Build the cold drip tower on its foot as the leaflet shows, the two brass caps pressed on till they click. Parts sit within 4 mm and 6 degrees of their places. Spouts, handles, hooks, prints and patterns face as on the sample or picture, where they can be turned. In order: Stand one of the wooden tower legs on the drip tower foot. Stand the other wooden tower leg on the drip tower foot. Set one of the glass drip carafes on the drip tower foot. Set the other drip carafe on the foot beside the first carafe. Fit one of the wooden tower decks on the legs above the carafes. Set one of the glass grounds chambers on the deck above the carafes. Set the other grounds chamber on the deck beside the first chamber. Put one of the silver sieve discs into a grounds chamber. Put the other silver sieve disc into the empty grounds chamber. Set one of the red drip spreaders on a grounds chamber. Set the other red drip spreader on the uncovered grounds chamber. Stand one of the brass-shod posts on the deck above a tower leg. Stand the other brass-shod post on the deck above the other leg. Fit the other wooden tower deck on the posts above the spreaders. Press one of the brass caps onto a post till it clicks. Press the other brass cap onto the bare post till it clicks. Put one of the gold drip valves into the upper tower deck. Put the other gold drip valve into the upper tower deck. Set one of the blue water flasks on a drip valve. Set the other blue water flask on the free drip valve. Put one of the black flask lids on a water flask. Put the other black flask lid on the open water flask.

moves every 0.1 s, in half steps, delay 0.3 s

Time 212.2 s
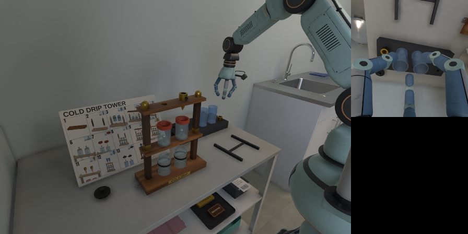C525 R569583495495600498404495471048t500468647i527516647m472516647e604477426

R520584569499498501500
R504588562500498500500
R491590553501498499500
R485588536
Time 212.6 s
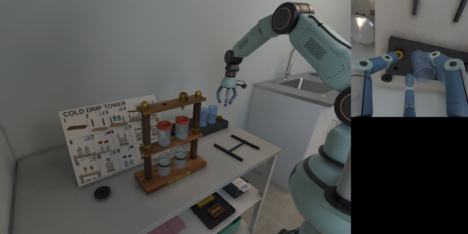C525 R576600511495600496405494469048t500468647i527516647m472516647e605492441

R485576519500500500500
R490554507
R496532502
hold
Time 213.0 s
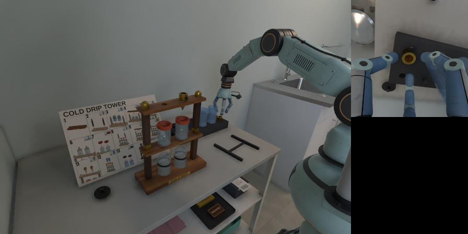C525 R575619521495600495405494468048t500468647i527516647m472516647e603512452

hold
hold
hold
R500504500500498500500t500505500i496497500m504497500
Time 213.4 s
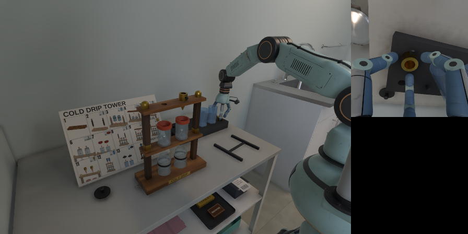C525 R574625522495600495405494468048t500468647i527516647m472516647e602519454

R500510500500496500500
R500512500500496500500t500505500i496497500m504497500
R499512499500496500500t500505500i496497500m505498500
Rt500505500i496498500m505498500
Rt500505500i496498500m505498500
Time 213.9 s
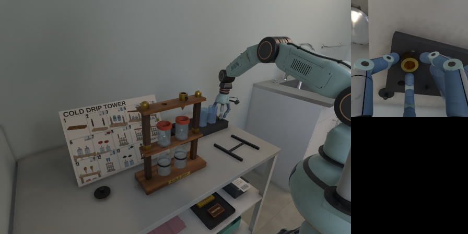C525 R574626522495600495406494467042t500471647i525514647m474514647e602520454

Rt500505500i495498500m505497500
Rt500505500i495498500m504497500
Rt500499500i500499500m502499500
Rt500505498i494496497m506496497
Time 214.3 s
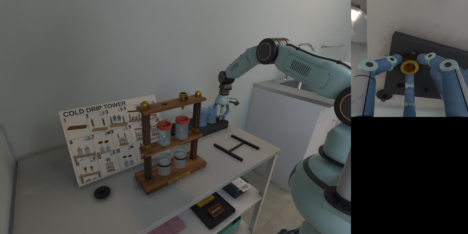C525 R574627522495600495406494465031t500477647i521512647m480512647e602521454

R500498500t500510495i488492493m513493493
R500486500t500515493i483490490m517490490
R500470500i483491491m516491491
R500452500t500513494i484491492
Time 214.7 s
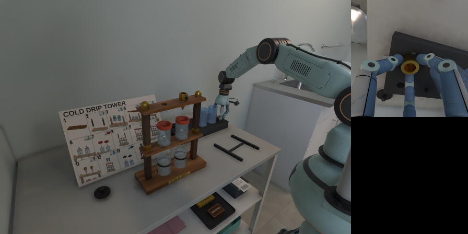C525 R574627521495600495406494465028t500478647i520511647m481511647e602521454

R500440500
R504436493
R508434480
R515434456
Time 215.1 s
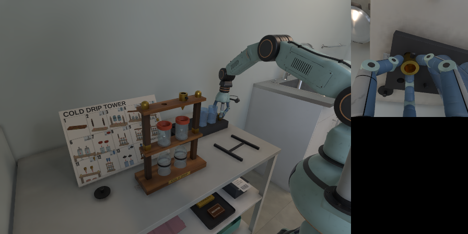C525 R574621521495600495406494465025t500479646i518511646m483510646e602517453

R517434433
R510436418
R498440410
R480444411
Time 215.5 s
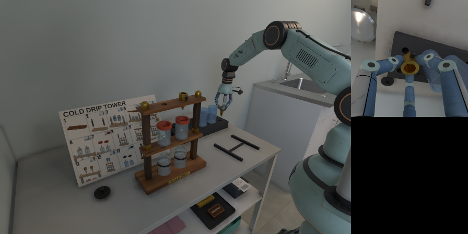C525 R576607517495600495406494465025t500479646i518511646m483510646e604503448

R464446416
R450446419499500499500
R439446425
R431450431
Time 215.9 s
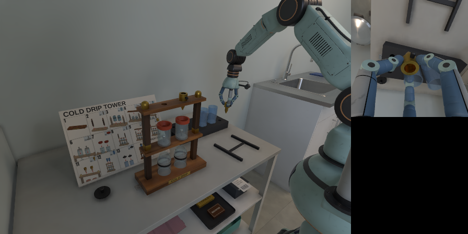C525 R575594498495600496406494465025t500479646i518511646m483510646e605483434

R428452436
R425452439
R421450441500500500500
R421452441
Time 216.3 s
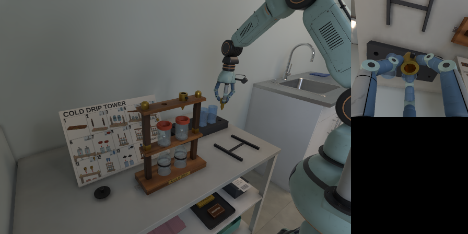C525 R563583482496600496406494465025t500479646i518511646m483510646e602473421

R421452444
R421452444
R420452442
R420454442
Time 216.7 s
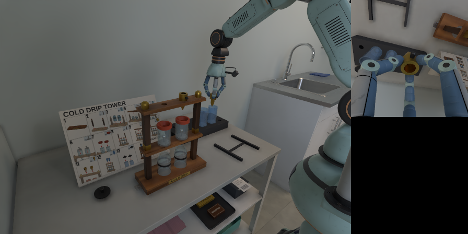C525 R546572468496600496406495465025t500479646i518511646m483510646e598469412

R422454442
R424452441
R427452438
R428452434
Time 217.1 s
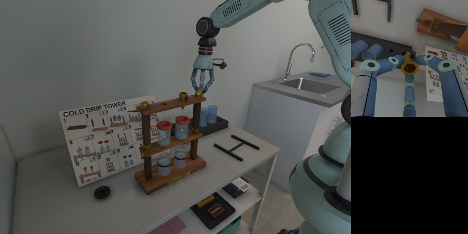C525 R529562456496600496406495465025t500479646i518511646m483510646e593468406

R431452431500500500500
R436454428
R442456422
R447462416
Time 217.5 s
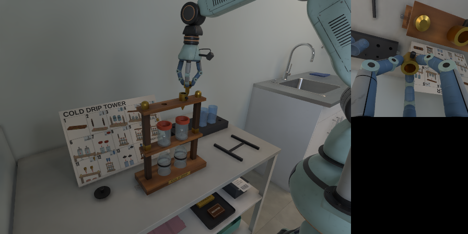C525 R513552442496600496406495465025t500479646i518511646m483510646e587469401

R450470411
R457486412
R466502420
R480512442
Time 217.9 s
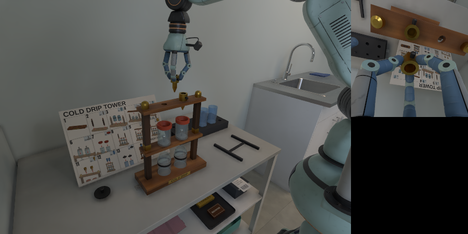C525 R500542425497600496406495465025t500479646i518511646m483510646e582470395

R489514465
R495508485
hold
R500500500
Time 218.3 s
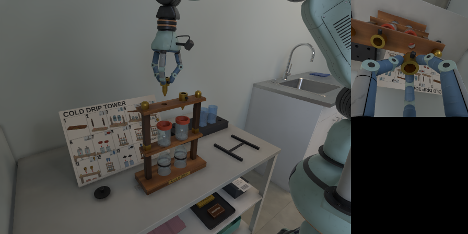C525 R492542408496600496406495465025t500479646i518511646m483510646e578471389

hold
R500502500
R501510501
R501518501499498499500
R501520501
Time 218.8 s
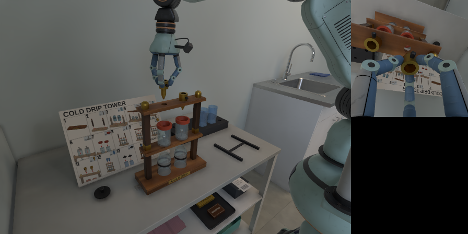C525 R492543406496600496406495465025t500479646i518511646m483510646e578471388

R501520501
R501518501
R500520500
R500524500
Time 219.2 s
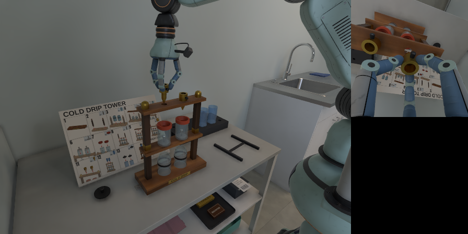C525 R492547406497600495407495465025t500479646i518511646m483510646e577472388

R500528500
R500530500
R501528501i485490492m515490492
R501522501
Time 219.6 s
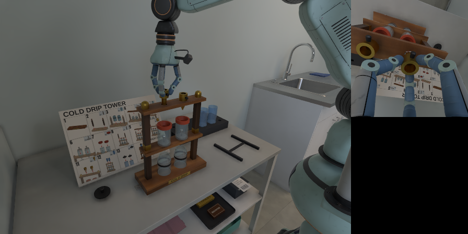C525 R492552406497600495407495465025t500479646i518511646m483510646e577472389

R500516500
R500508500
hold
hold
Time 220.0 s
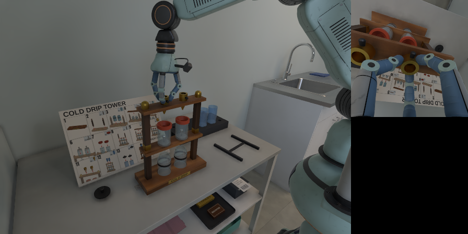C525 R492557406497600495407495465025t500479646i518510646m482510646e576473389

R500500500t500510496i488493495m511493495
R500498500t500503499i496497499m504498499
R500498500t500499500i501500500m499500500
Rt500497500i503501500m497501500
Rt500495500i504502500m496502500
Rt500492500i507504500m492504500
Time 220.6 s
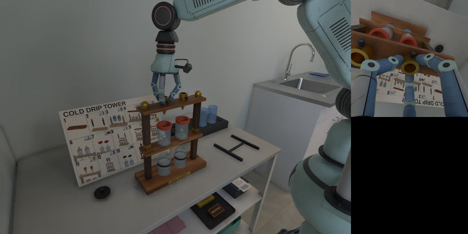C525 R492557406497600495407495465027t500479647i519511647m482511647e576473389

Rt500494500i505503500m494504500
hold
Ri501501500
R500490500
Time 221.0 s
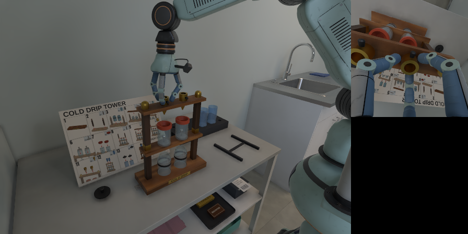C525 R492557406497600495407495465039t500472647i524513647m477513647e576473389

R500478500
R504464504
R507456513500504500500
R518456534500510500500
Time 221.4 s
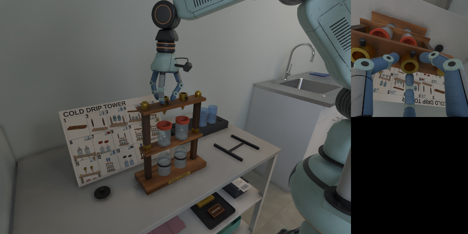C525 R492556406497600495407495465044t500470647i526515647m474515646e576473389

R532464559501516499500
R544478578501520499500
R550496589501524499500t500499500i501501500m499500500
R550516592501524499500t500487500i511507500m489506500
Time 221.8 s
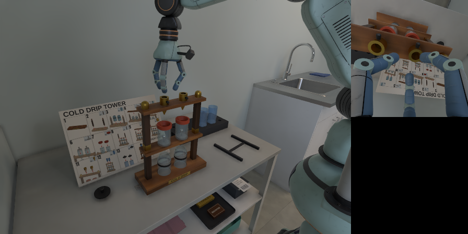C525 R495547412496600495405495469044t500470647i526515647m474515646e579471390

R549532591501524499500t500486500i512507500m488507500
R549542588501524499500t500488500
R546546585501524499500
R547550584501524499500
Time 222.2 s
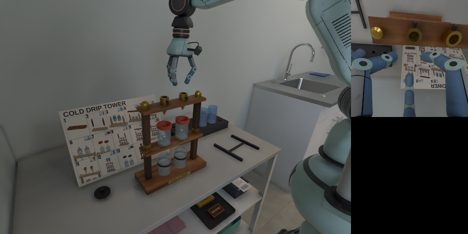C525 R507549433497600496401496489061t500461647i533519647m467519647e585469397

R547552584503524497500i501501500
R546552583503524497500
R544554584501524499500
R546552583501524499500
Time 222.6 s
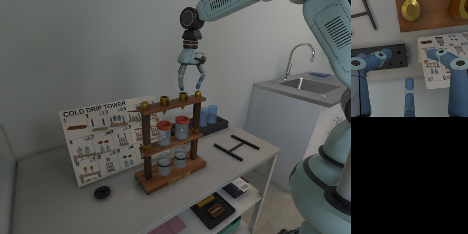C525 R516558450497600497400497504072t500456647i538522647m462522647e587471403

R547554584501524499500
R546552583501524499500
R546552583503524500500
R546556583504524498500
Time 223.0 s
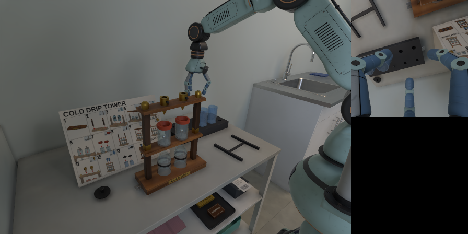C525 R526570468498600498403499523072t500456647i538522647m462522647e587476413

R544560581503524497500
R540566574501524499500
R538572567501522499500
R529574550503516500500
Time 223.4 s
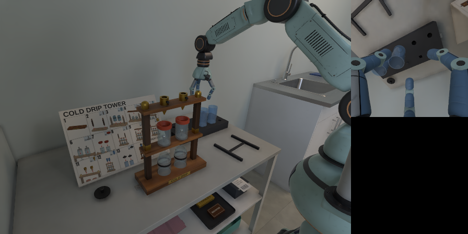C525 R536582486499600500408499540072t500456647i538522647m462522647e588484424

R516572529503510500500
R506560511
R500544503
R500526500
